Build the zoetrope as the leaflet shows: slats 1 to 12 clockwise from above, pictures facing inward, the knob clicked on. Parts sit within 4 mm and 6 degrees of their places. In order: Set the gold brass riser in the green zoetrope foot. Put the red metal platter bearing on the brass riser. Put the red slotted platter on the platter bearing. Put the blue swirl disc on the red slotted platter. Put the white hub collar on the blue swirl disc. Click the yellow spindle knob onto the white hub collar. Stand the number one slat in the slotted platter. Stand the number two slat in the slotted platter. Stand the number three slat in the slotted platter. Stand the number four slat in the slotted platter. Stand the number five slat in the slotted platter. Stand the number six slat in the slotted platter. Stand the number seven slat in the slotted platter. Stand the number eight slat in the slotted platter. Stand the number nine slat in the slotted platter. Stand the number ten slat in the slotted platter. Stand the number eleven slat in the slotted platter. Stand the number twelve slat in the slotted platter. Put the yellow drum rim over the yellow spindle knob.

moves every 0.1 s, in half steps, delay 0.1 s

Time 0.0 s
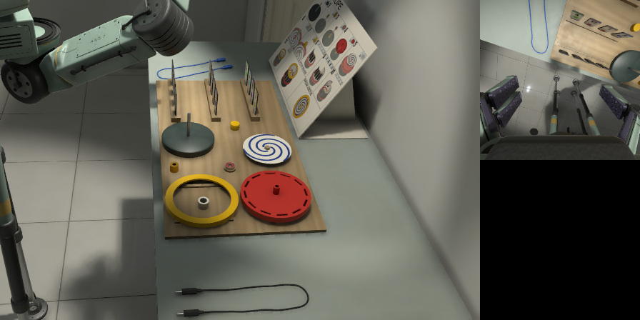C538 R464646588500600500545500411120e474620505

hold
B499501495
B496505482
B492511465
B488516450
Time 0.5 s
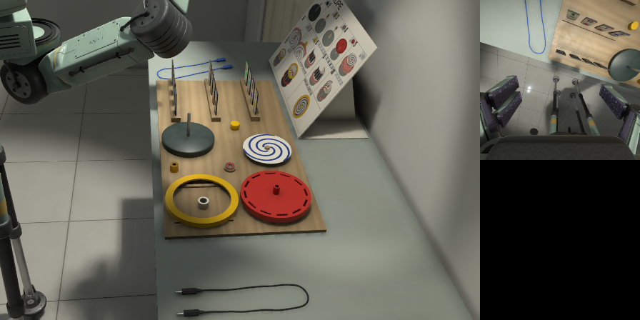C538 R466646583500600500540500409120e472620500

B486519440
B485521434
B485520434
B486518442
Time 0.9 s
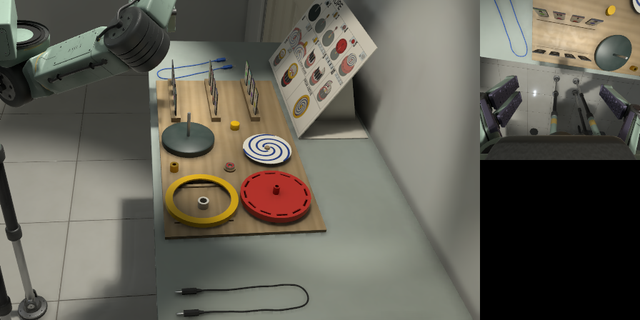C538 R470646568500600500525500403120e464620487

B490514455
B493509470
B497504486
hold
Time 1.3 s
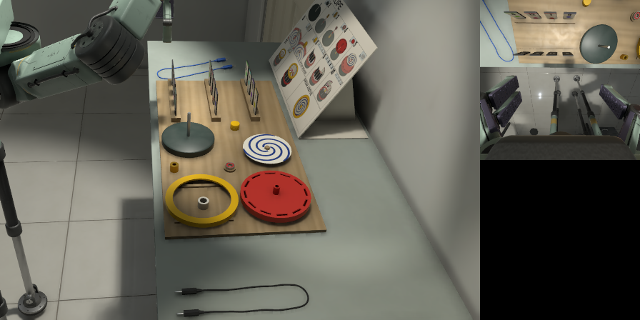C538 R470646556500600500514500401120e453620475

hold
hold
hold
hold
R503512478500500500460
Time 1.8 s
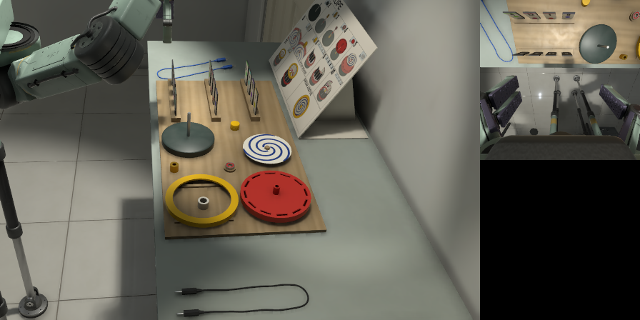C538 R470646556500600500514500401120e453620474

R508526453500500500460
R512538429500500500460
R515544417500500500460e469546430
R517548410500500500460e443528424
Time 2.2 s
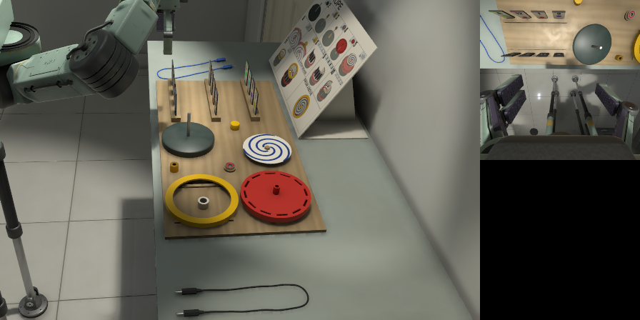C538 R472652545500600500514500401102e449628463

R517550406500500500460e434524427
R516548406498500501460e426514436
R516548408498500501463e433522442
R516548408e430518447
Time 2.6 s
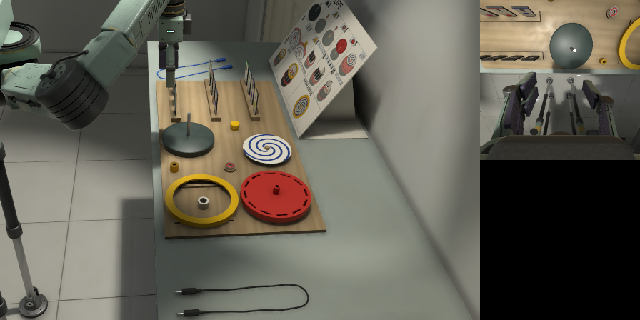C538 R476663526500600500514500401065e435632449

R518552408e430518454
R516556413e436524460
R515564417e436516466
R514576428e446520471
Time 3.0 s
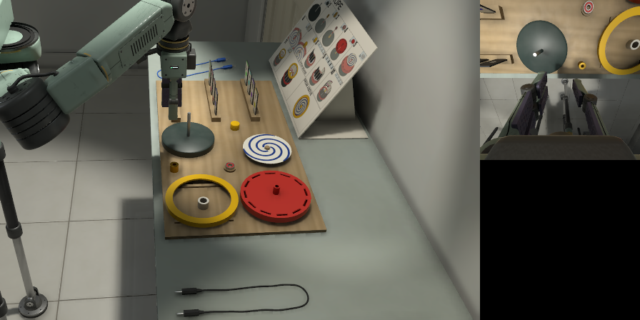C538 R479672509500600500514500401042e424636442

R510582442e462536475
R505576465e481544481
R503558482e490530489
R501530496
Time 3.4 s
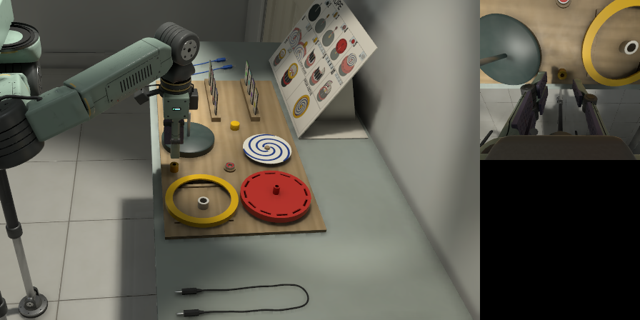C538 R481690497500600500514500401042e415644436

R500510500
hold
hold
R500514500500500500487
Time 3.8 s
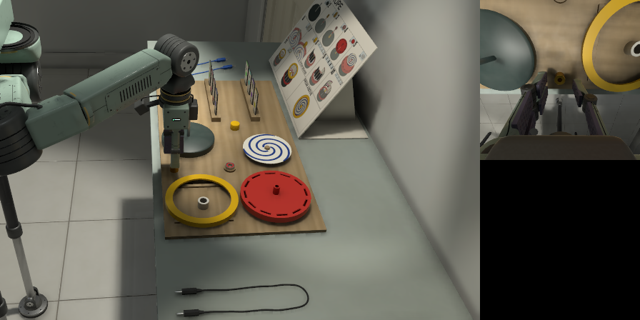C538 R481693496500600500514500401042e415645436

R500530500
R500538500
R500532500500500500472
R500520500
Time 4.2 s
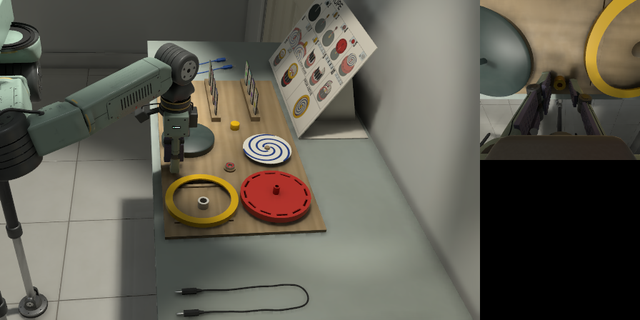C538 R481698496500600500514500401026e415647435

hold
hold
hold
hold
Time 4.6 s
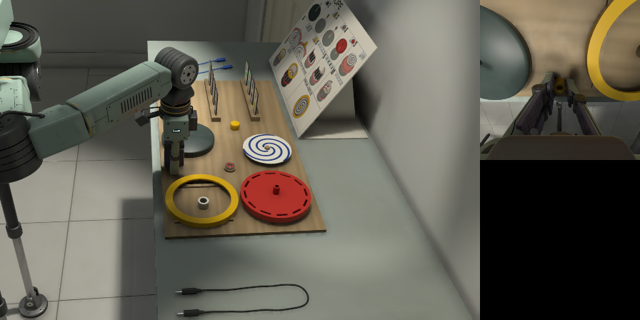C538 R481700496500600500514500401018e416648435

R500498500
R500476500
R501446502
R501412510
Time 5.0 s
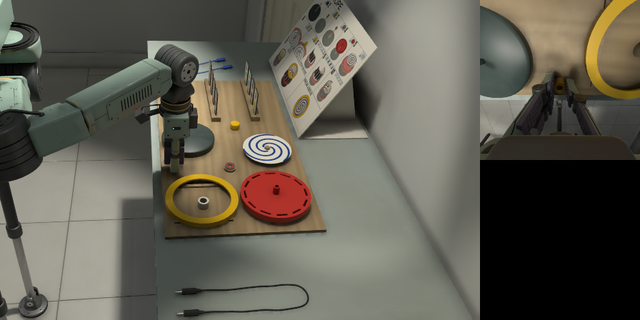C538 R481695496500600500514500401018e415646436

R506396523
R511406545
R516430568
R521466590e566454546
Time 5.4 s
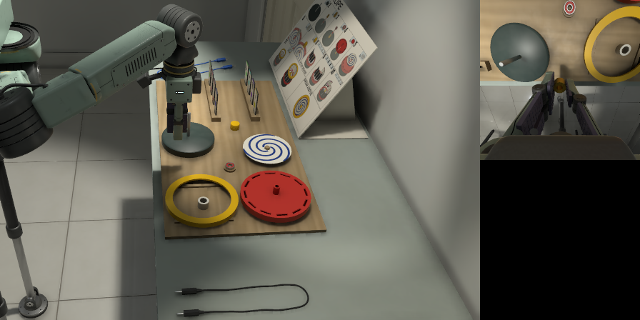C538 R483677503500600500514500401018e419638439

R523492602e571464550
R520504588e561478543
R516506566
R507510534
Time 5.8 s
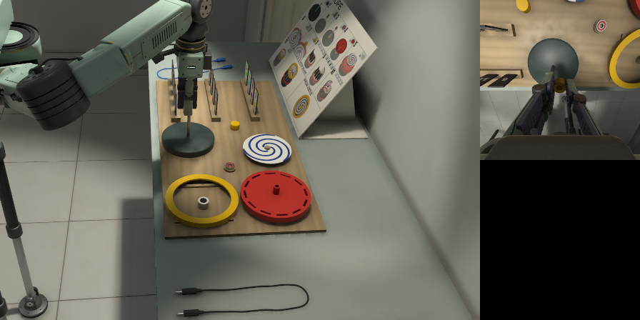C538 R487675522500600499514499401018e434630449

R502512512
R500510500
hold
hold
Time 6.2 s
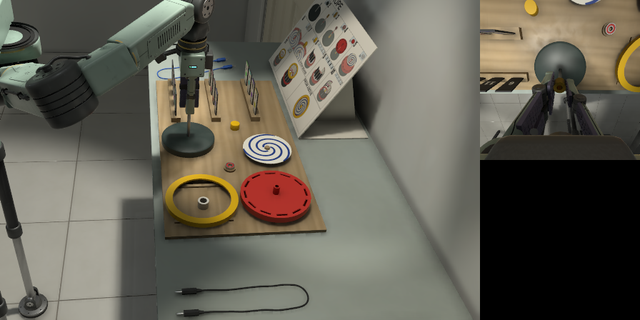C538 R488677524500600500514500401018e437630451

hold
R499500498
R499502498
R499508498
R500512500
R500508500
hold
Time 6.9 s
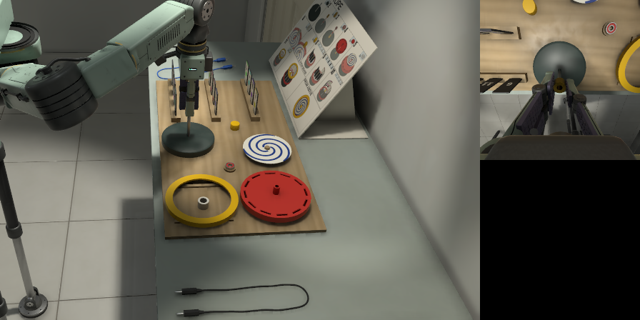C538 R487679524500600500514500401018e437631451

hold
R500522500
R500546500
R500564500
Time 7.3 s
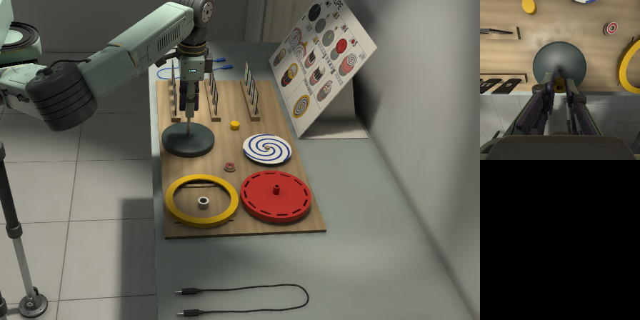C538 R487682524500600500514500401018e437633450

R500562500
R500550500
R500534500
R500516500
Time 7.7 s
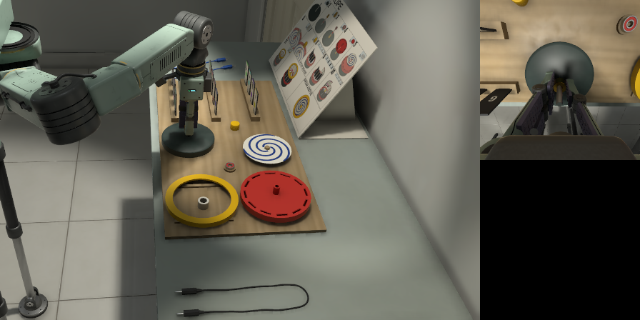C538 R487694524500600500514500401018e438638449

hold
hold
R500502500500500500510
R500502500500500500507
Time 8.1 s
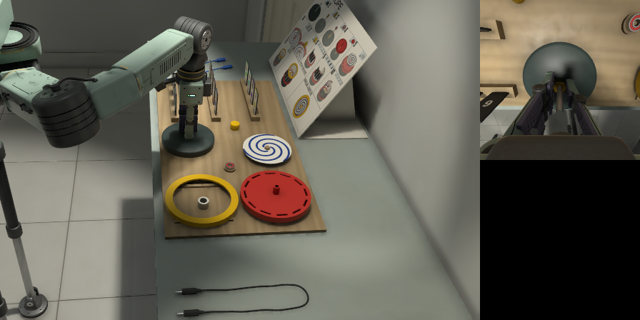C538 R487695524500600500514500401018e438638449

hold
hold
R500484500500500500517
R500460500e493476504
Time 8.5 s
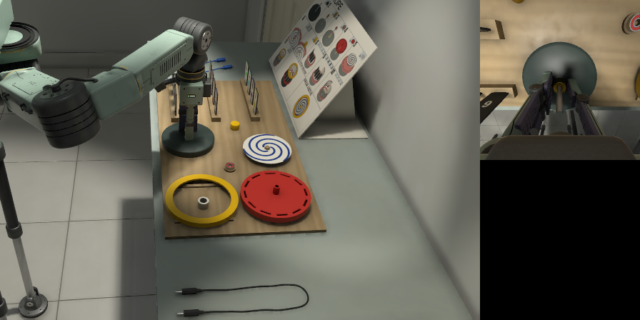C538 R487694524500600500514500401025e438638449

R500434500
R500418500
R505422496
R511448490
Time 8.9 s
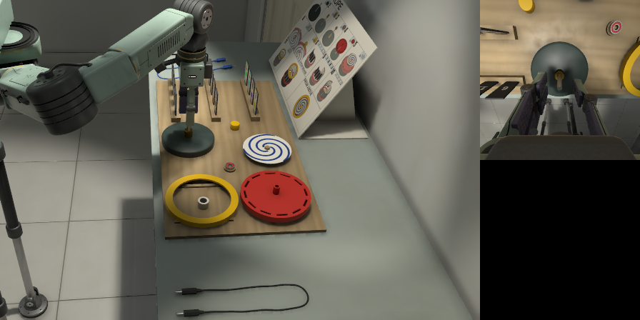C538 R488679524500600500514500401042e436631451

R530474471
R557492448
R576510431
R586524423e510522497
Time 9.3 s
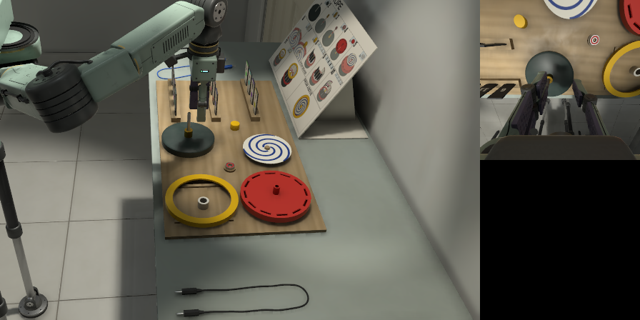C538 R496676516500600500514500401042e437632451

R581544427
R567566440
R545576458
R524570477
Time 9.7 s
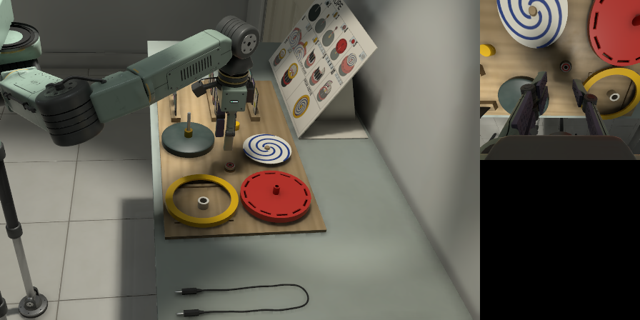C538 R512688502499600500514500401042e440640449

R508546493
R502520499
hold
R500500500
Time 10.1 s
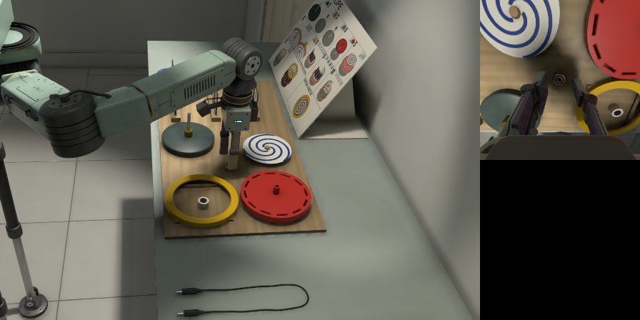C538 R513694501500600500514500401042e440643449

hold
R500506500500500500489
R500516500
R501524502
R500524500
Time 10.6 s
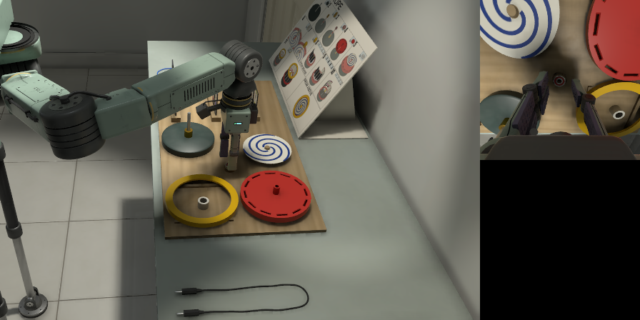C538 R513696501500600500514500401035e440644448

R500518500499500498480
R500510500
hold
hold
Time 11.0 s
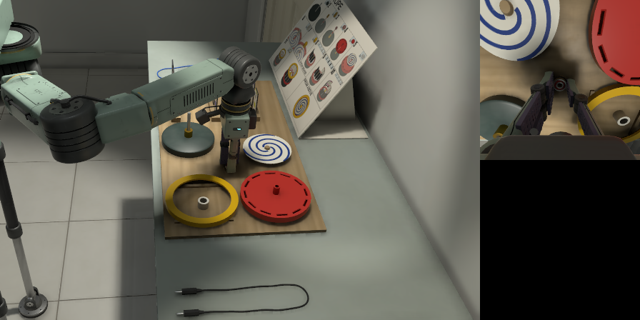C538 R513699501501600499514499401021e440646448

R500500500
hold
hold
hold
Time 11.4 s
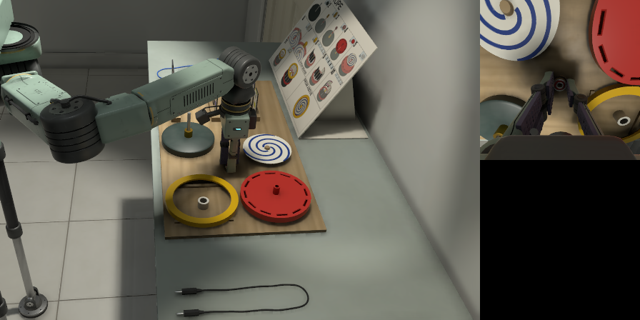C538 R513699501501600499514499401020e440646448

R500486500
R499460503
R490430509
R477406520
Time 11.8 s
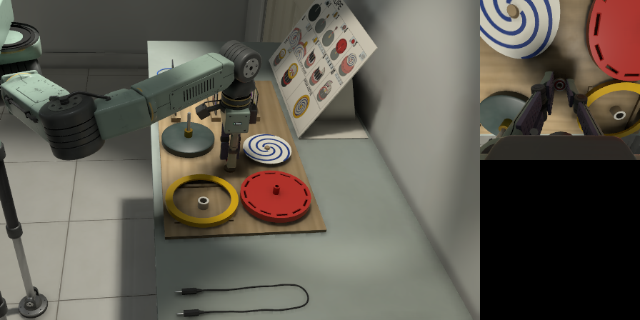C538 R513692502501600500514500401020e440642449

R459410537
R438430556501500502500
R424460569
R414482579e487470504
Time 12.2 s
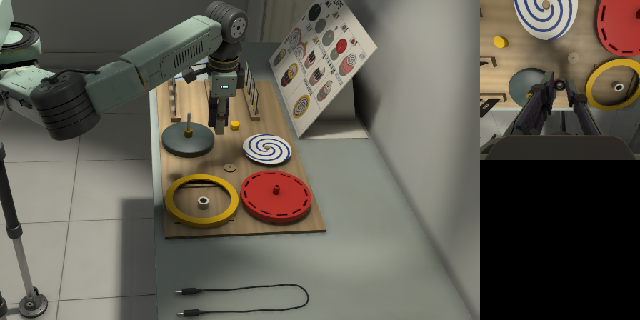C538 R501677512501600500514499401020e437634450

R421496572
R440500553
R463504533
R482510516
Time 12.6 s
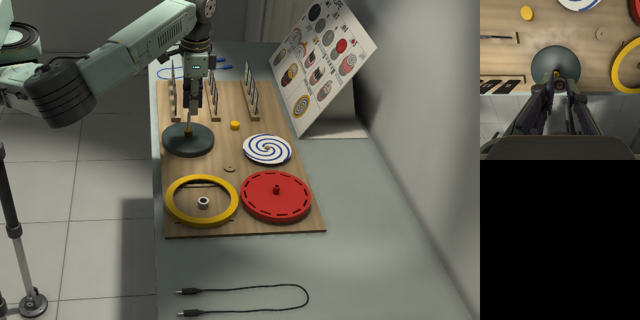C538 R488676524501600499514499401020e436630451

R495512504
hold
hold
hold
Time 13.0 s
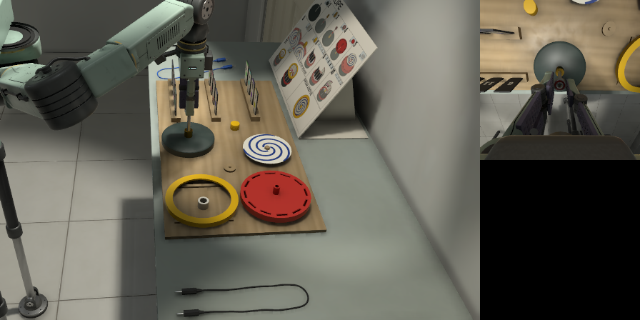C538 R487678524500600500514500401020e436630451

R502504499
R502506499
R501510502
R501510502
R500508500
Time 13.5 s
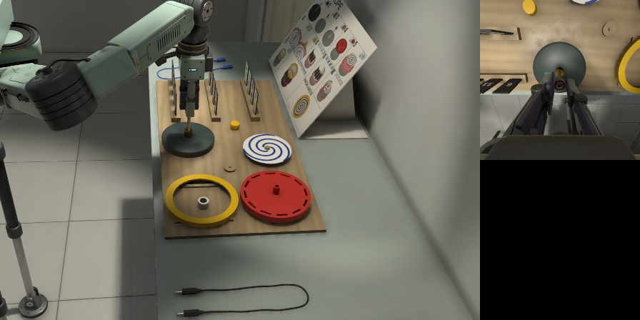C538 R487679524500600500514500401020e437631451

hold
hold
hold
R500516500
R500534500
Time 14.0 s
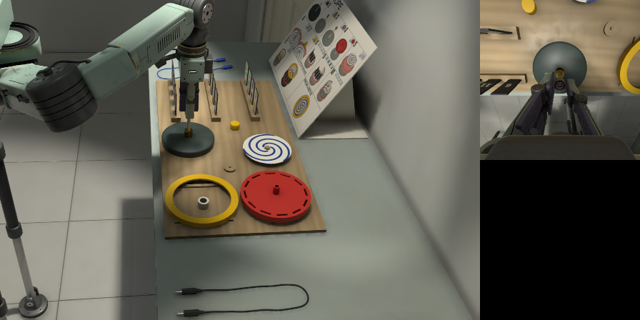C538 R487680524500600500514500401020e437632451

R500548500
R500546500
R502538499
R502524499
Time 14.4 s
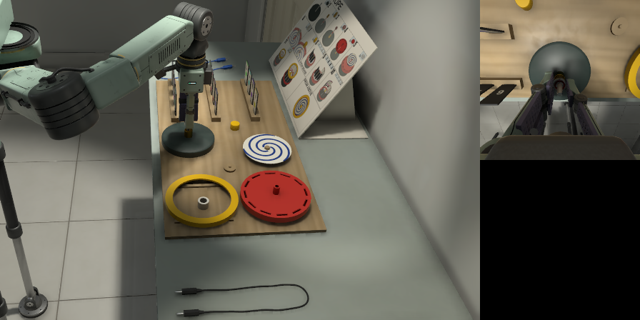C538 R487689524500600500514500401020e438636449

R500510500
R500504500
hold
hold
R500502500500500500510
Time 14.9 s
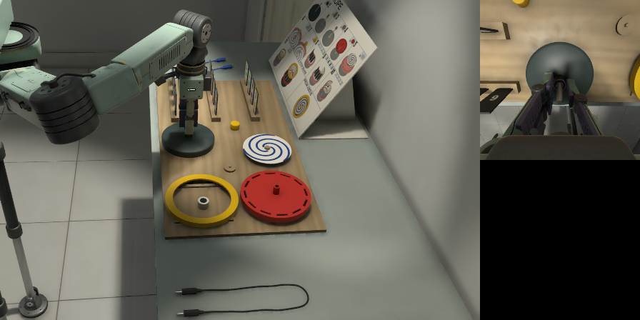C538 R487691524500600500514500401020e438637449

R500502500500500500507
hold
hold
R501486502500500500509
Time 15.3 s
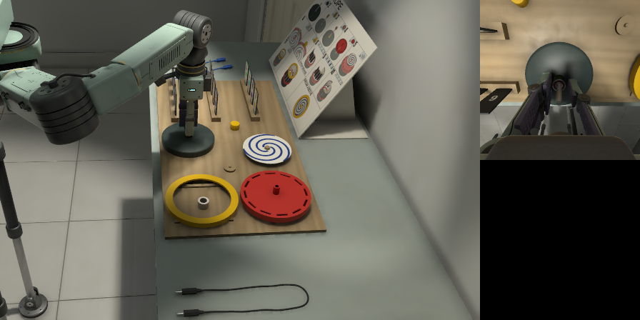C538 R488691524500600500514500401027e438637449

R500460500
R500438500
R500426500e491464511
R507436496e493468511
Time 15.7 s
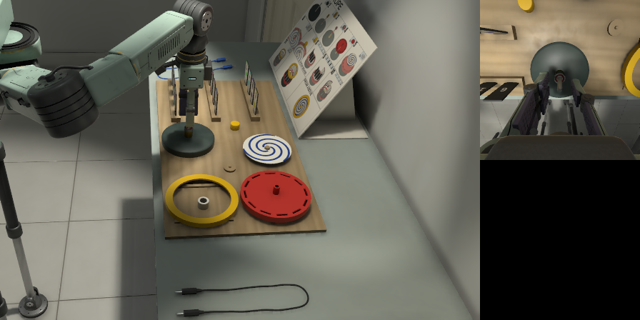C538 R488682524500600500514500401036e437634450

R516460484
R534484468
R557500443
R575512427
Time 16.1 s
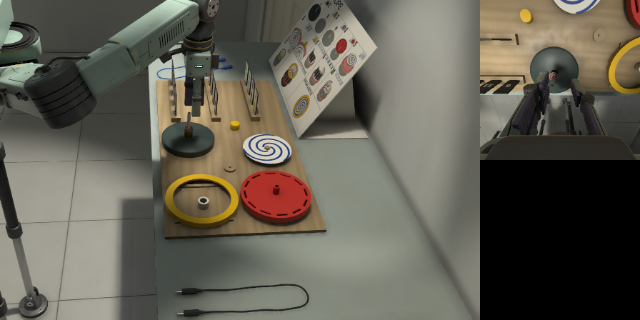C538 R494675518500600500514500401036e436631451

R584518418
R586522417
R590524414
R588526414
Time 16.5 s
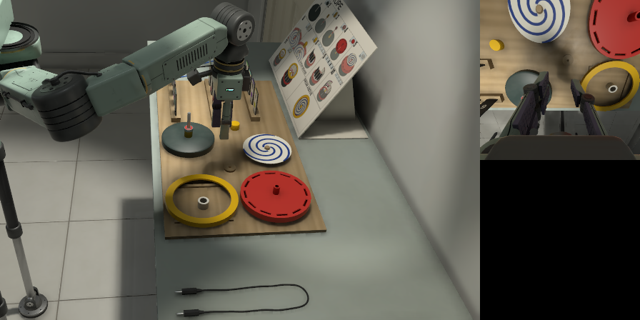C538 R512679500499600500514501401036e440637450

R588524416
R588524416
R586526417
R575522427
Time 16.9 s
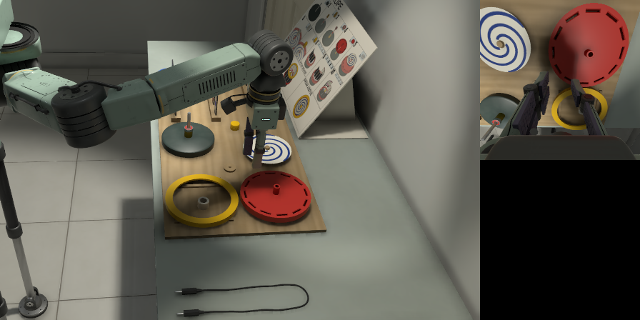C538 R530684483499600501514501401036e447642454

R558516445
R536510469
R517504486
hold
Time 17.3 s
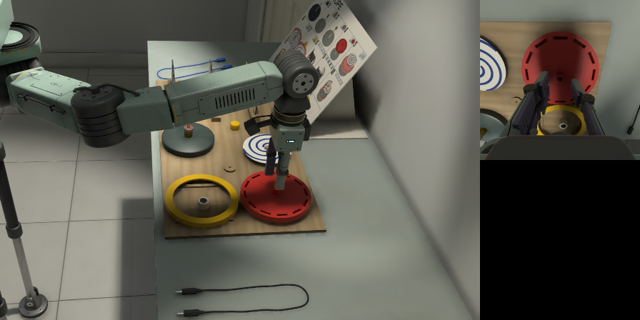C538 R538687475499600500514501401036e451644458

hold
R500500500
R500510500500500500487
R500526500
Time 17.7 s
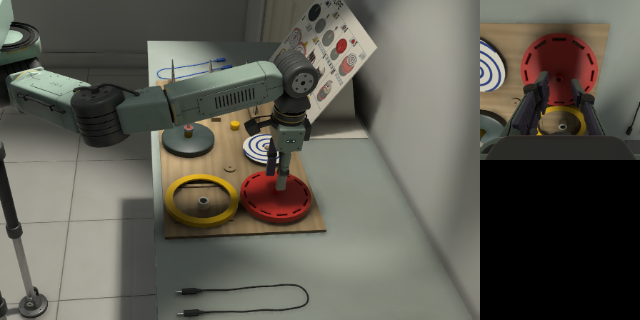C538 R538687475500600500514500401036e451644458

R500536500
R501538502
R501530502500500500483
hold
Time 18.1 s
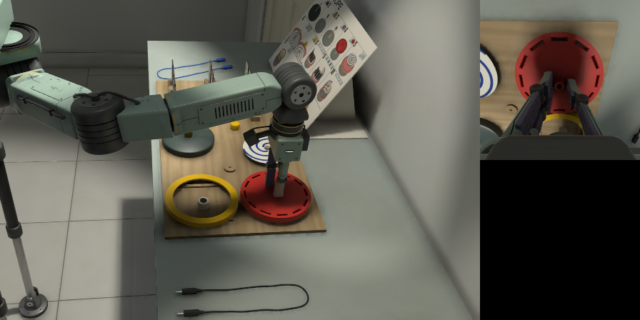C538 R538694475500600500514500401020e451647456

R500504500
hold
hold
hold
